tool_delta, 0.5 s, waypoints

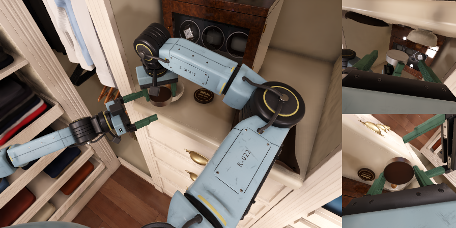R -69 457 465, -3 99 17, -98 0 -21, 75. L -116 483 443, 90 0 43, -43 -1 90, 110. Camera 569, -6 77 64, 100 7 0

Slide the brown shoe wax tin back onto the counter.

R510461509506500535490 L504500445500500500500
